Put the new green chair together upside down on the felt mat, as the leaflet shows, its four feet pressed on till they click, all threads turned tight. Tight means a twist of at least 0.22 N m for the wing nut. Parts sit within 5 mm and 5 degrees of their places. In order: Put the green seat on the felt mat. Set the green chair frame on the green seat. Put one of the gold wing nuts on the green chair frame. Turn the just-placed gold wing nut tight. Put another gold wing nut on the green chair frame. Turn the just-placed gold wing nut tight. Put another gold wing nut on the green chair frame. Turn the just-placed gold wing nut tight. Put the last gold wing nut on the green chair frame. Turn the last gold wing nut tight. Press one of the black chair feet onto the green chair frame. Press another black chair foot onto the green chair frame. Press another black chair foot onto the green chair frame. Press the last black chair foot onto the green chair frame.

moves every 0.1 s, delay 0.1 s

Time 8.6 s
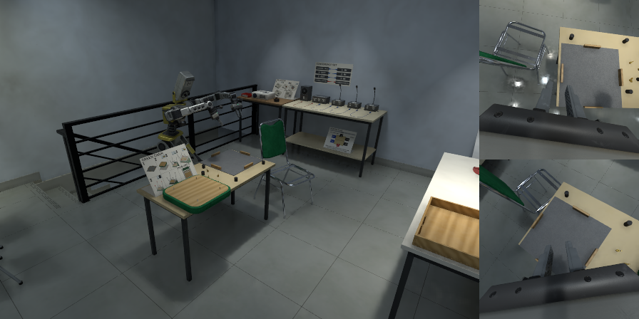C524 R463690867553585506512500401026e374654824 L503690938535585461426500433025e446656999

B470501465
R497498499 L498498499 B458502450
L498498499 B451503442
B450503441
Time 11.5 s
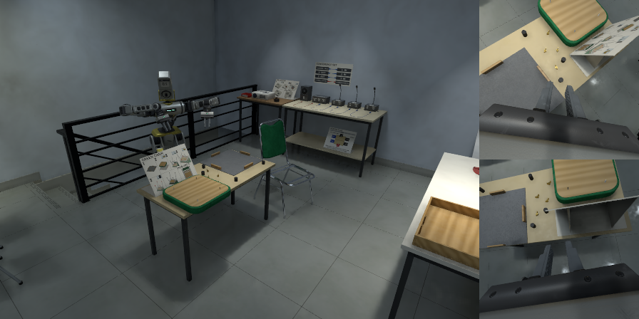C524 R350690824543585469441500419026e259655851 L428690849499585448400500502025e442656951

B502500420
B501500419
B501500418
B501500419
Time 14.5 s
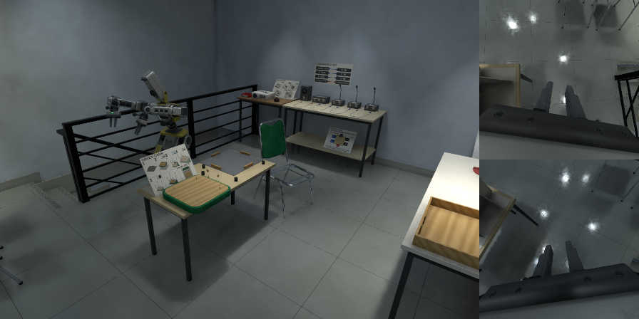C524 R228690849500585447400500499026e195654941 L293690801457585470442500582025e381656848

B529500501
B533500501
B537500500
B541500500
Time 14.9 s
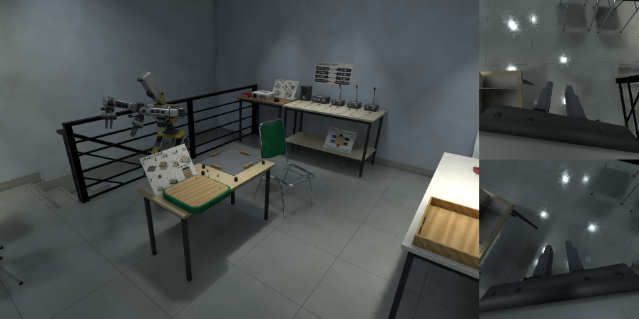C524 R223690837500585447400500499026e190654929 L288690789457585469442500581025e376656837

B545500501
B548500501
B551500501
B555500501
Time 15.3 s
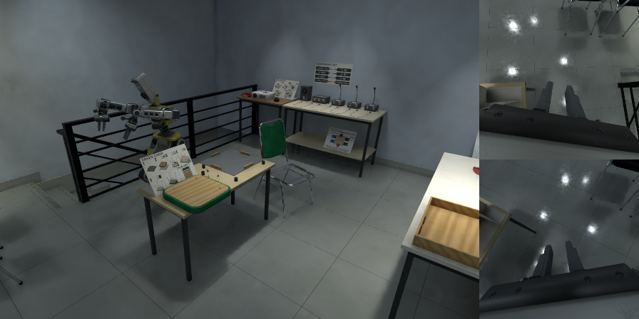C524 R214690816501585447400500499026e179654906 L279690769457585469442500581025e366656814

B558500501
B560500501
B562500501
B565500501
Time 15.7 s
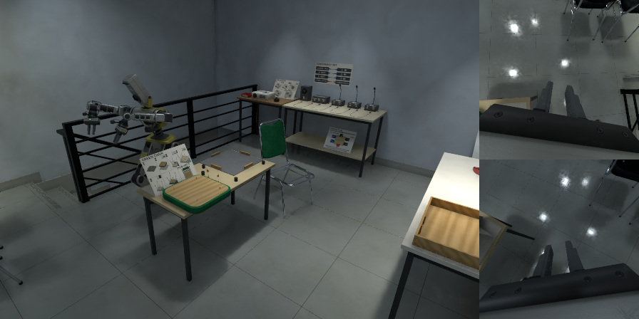C524 R205690795501585447400500498026e171654887 L271690748457585469441500581025e358656796

B567500501
B569500502
B570501502
B571501501
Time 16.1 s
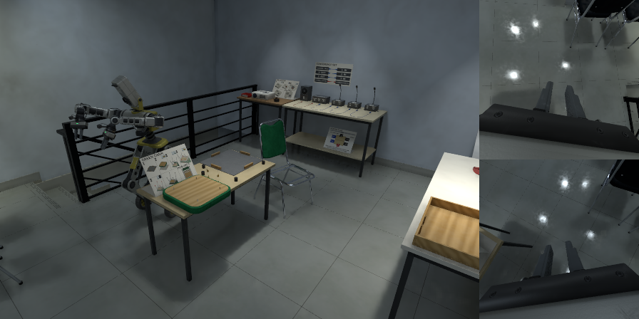C524 R191690764501585447400500498026e156654852 L258690717458585469441500581025e343656761

B572500501
B573500501
B573500501
B573500501
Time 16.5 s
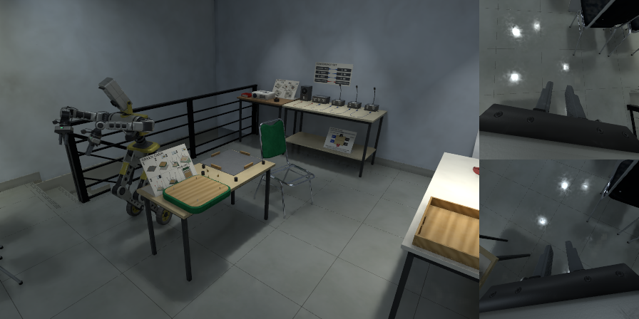C524 R180690737501585447400500498026e146654829 L247690691458585469441500581025e334656739

B573500502
B573500502
B572500501
B571500501
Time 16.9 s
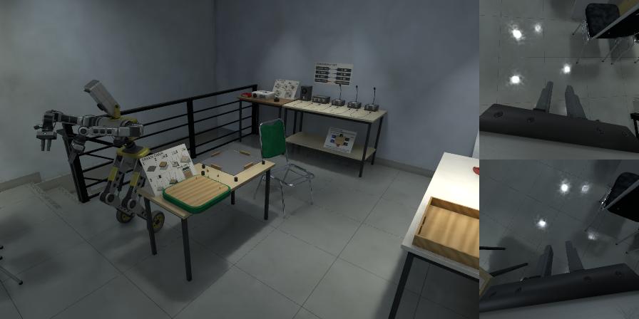C524 R168690707501585447400500497026e133654799 L235690660458585469440500580025e321656709

B570500501
B568500501
B566500501
B565500501
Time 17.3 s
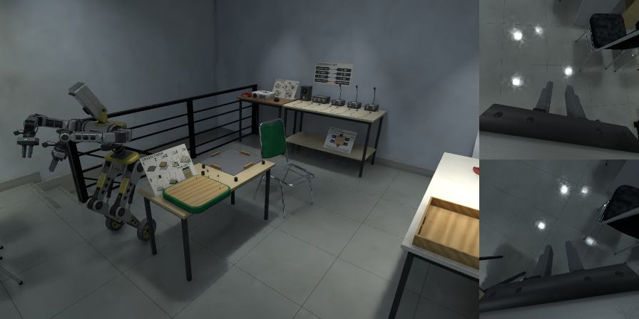C524 R156690678502585447400500497026e121654769 L223690631458585469440500580025e309656681

B563500501
B560500501
B556500501
B553500501
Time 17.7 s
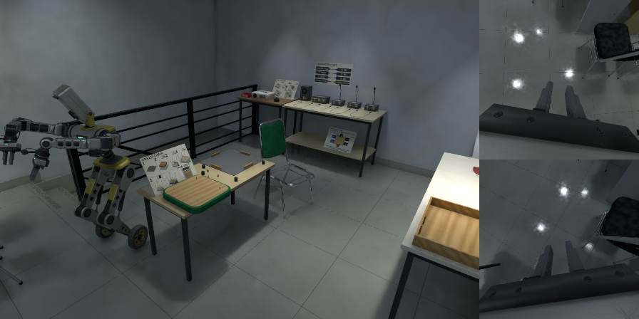C524 R145690651502585447400500497026e110654743 L212690605458585469440500580025e299656655

B551500501
B548500501
B544500501
B540500501
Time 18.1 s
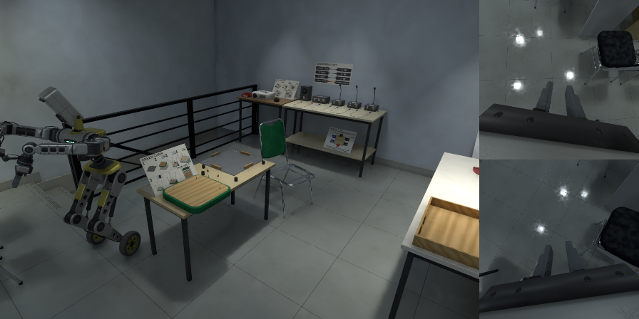C524 R137690630502585447400500496026e101654722 L204690584458585468440500580025e290656634

B537500501
B533500501
B528500500
B524500500
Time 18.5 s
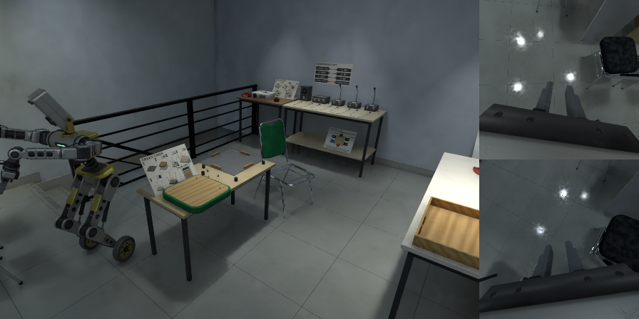C524 R130690614502585447400500496026e095654706 L198690569458585468439500580025e284656619

B520500500
B516500501
B511500501
B506500500
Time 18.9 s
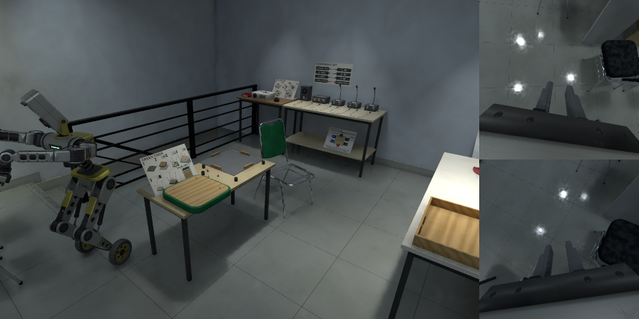C524 R127690606502585447400500496026e091654697 L194690560458585468439500580025e280656610

hold
hold
hold
hold
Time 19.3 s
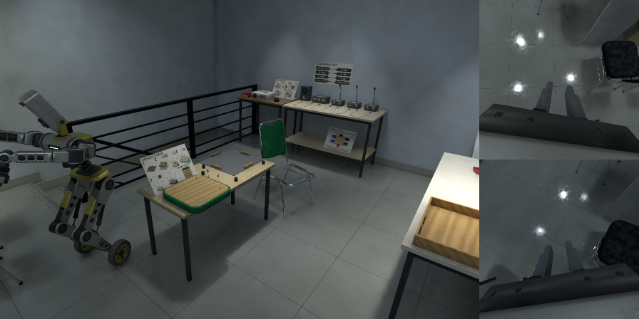C524 R126690604502585447400500496026e091654696 L194690559458585468439500580025e280656609

hold
B501500501
B502500504
B504500509
B507500514
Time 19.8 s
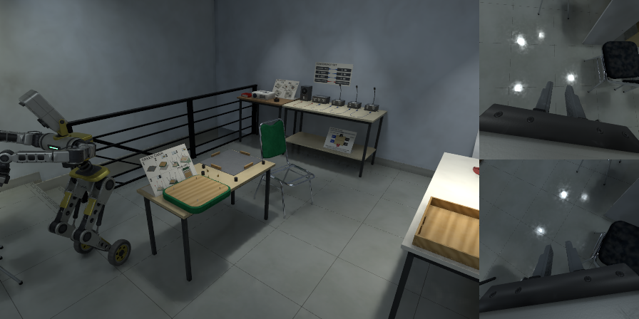C524 R127690603503585447400500495026e090654695 L195690558458585468439500579025e280656609

B510500518
B512500522
B513500527
R501500499 L501500500 B515501531
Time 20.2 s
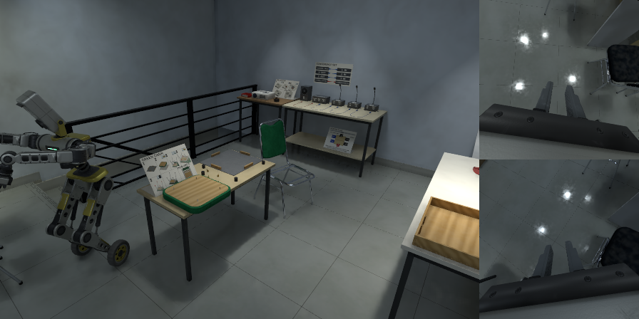C524 R133690592506585447401500488026e090654680 L204690552461585465433500574025e286656609

B518501535
B520501539
B522501543
B524501547
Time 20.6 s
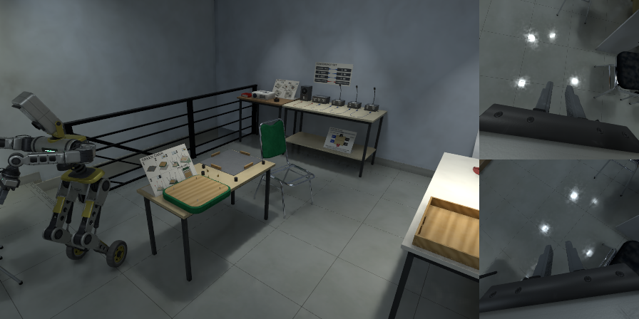C524 R144690577512585448403500478026e091654664 L218690545465585461426500567025e292656610

B525501550
B527501554
L501500500 B529501557
R501500500 B531502561
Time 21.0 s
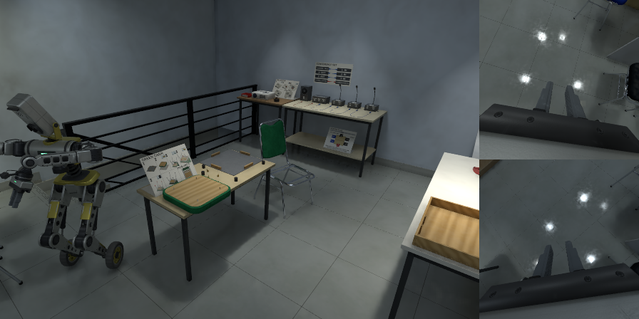C524 R166690554521585451408500460026e099654626 L245690536472585455415500552025e307656614

B532502564
B534502567
B535502569
B536503571
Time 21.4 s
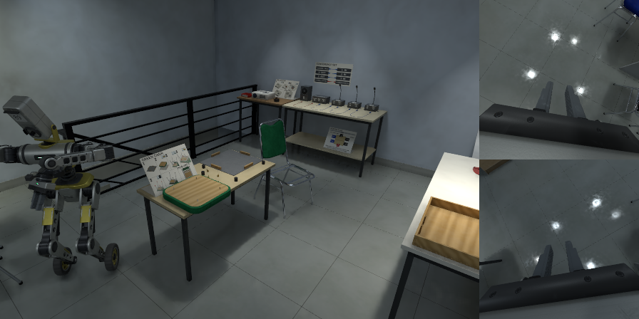C524 R191690535530585456417500444026e110654599 L272690532481585451407500536025e317656619

B537503574
B538503576
B540502578
B541503580
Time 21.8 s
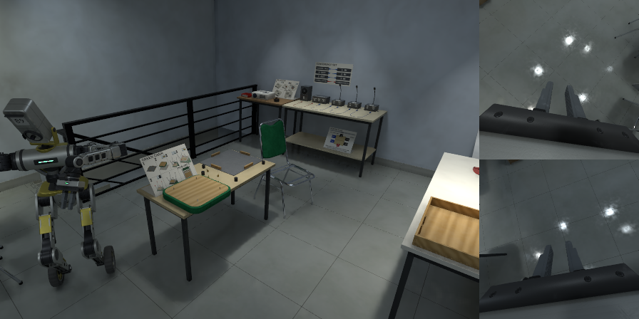C524 R228690519539585464432500427026e134654562 L307690534493585448401500514025e331656629

B541503581
L501500501 B541503582
B542503583
R501500500 B542503584
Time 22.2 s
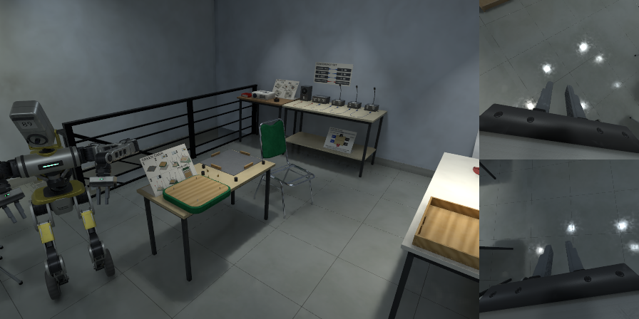C524 R271690510547585475453500412026e169654529 L344690545506585448401500488025e343656643

R501500500 B543504585
B543504585
B543503585
B542503584
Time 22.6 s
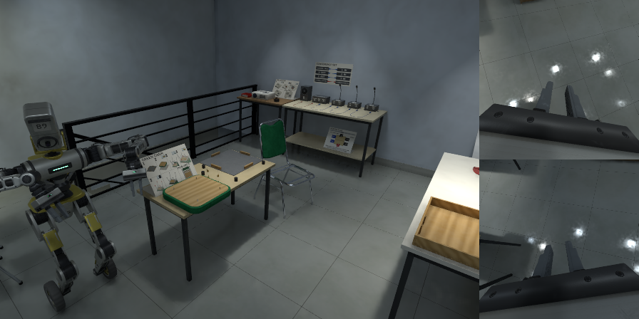C524 R317690514552585488478500403026e214654505 L379690567520585451407500463025e352656661

B542503584
B542503584
B542503583
B541503581
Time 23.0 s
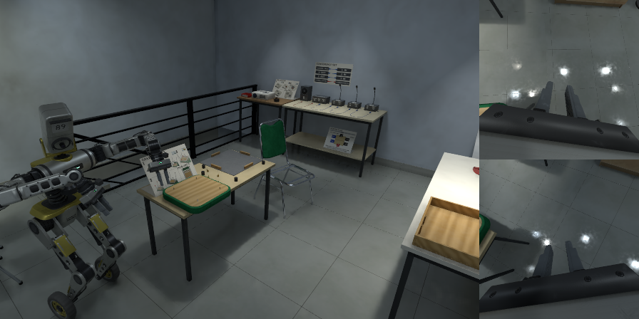C524 R360690529553585502504500400026e262654494 L405690596532585458420500440025e355656680

B541503580
B540503579
B539503577
B538503574
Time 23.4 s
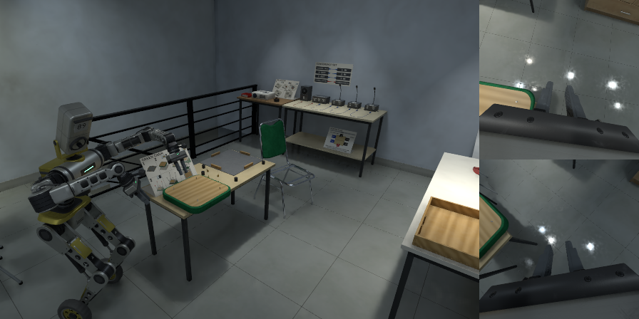C524 R396690553551585515528500404026e310654495 L423690630541585467437500422025e354656699

B536502572
B535502570
B534502568
B533502565
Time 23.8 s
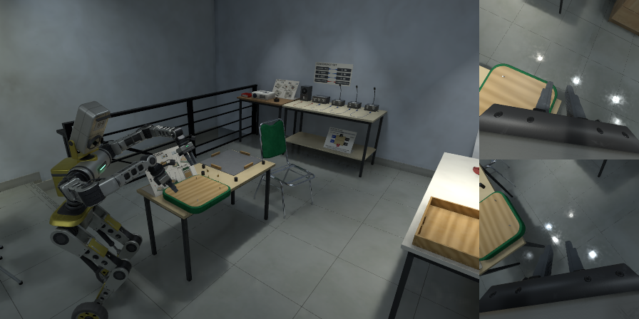C524 R422690582546585526549500413026e352654507 L432690663547585477456500410025e348656715

B531502561
L500500499 B529502558
B528501555
B526501552
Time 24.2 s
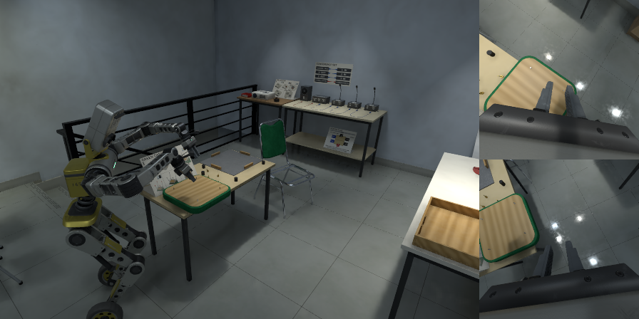C524 R438690611541585534564500423026e385654524 L433690691551585486474500403025e341656727

R500500499 B524501548
B523501544
B521501540
B518501537
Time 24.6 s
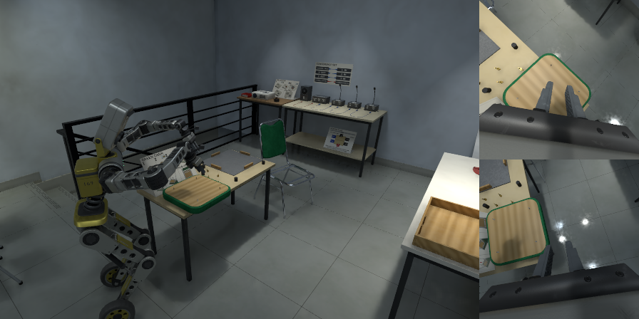C524 R448690637535585540576500435026e412654545 L430690716552585495490500401025e333656738

B516500533
B514500528
R500500499 L501500499 B512500523
R500500499 B510500519
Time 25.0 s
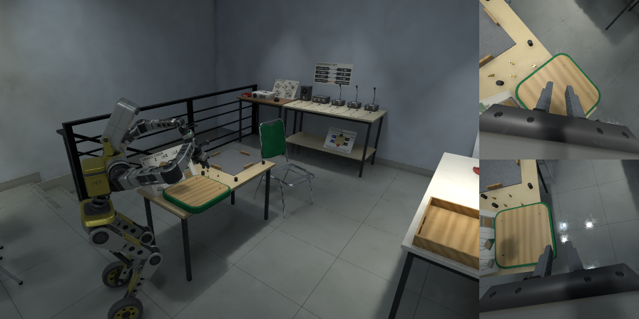C524 R451690650531585543581500441026e422654555 L427690727553585499498500400025e328656741

B508500515
B505500511
L500500499 B503500506
hold
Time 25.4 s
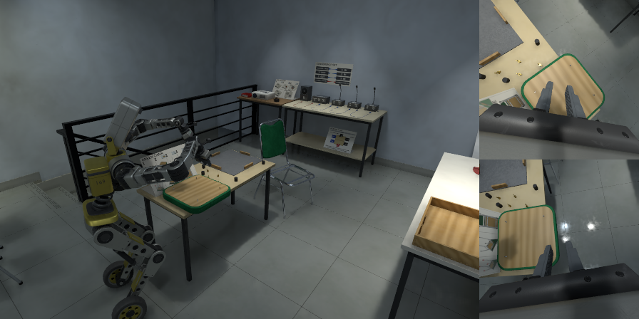C524 R453690657530585544583500445026e428654562 L425690733553585501502500400025e326656743

R500500499
hold
hold
hold
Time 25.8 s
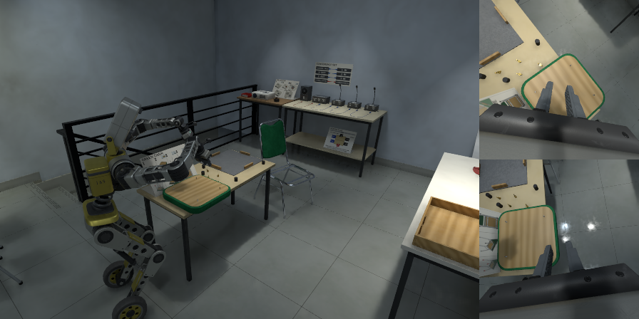C524 R453690657530585544583500445026e428655562 L425690733553585501502500400025e326656743

R495512503500501500500 L498512504500501500500
R490526506500502500500 L496525509500502500500
R486537509500503500500 L494537514500503500500
R484543510500504500500 L493544515500504500500
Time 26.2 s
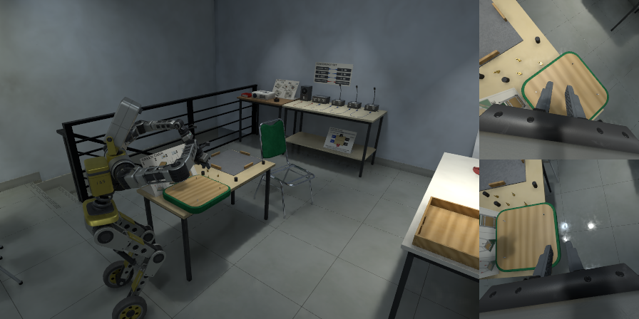C524 R450698659531585544582500443026e429656563 L424698736553585500500500400025e324658745

R483546510500504500500 L493547516500504500500
R482547510500504500500e506514514 L493546516500504500500
R482547510500504500500e505513519 L492546516500504499500
R482546511500504500500 L492546517500504499500
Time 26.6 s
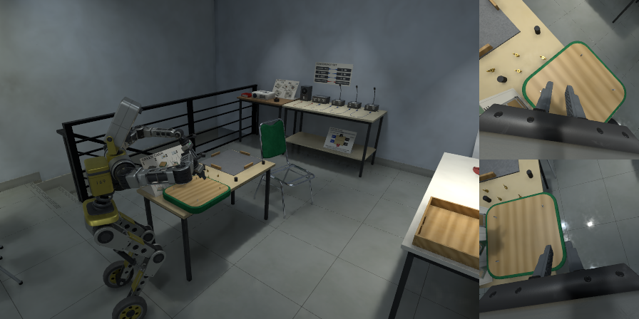C524 R442718663533585541578500438026e431662568 L421718743552585497494500400025e320668747

R482546511500504500500 L492547517500504500500e496518502
R482546510500504500500 L493545516500504500500
R483546510500504501500 L493545515500504500500
R484543510500504500500 L493543515500503500500
